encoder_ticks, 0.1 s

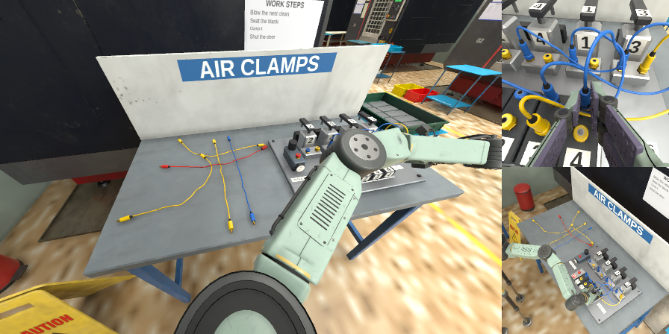R joints 36 105 106 60 121 102 -106, 699 -537 94, 78 23 -58, 28 -96 0, 12. Torso joints 608. Base. Head -4 44. Camera 238 -6 492, 72 -5 -69, -7 -100 0
2454,3243,3253,2731,3422,3204,842,12,608,0,0,2048,2003,2548

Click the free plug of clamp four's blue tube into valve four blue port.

2453,3244,3254,2733,3425,3202,842,0,609,0,0,2048,2003,2547
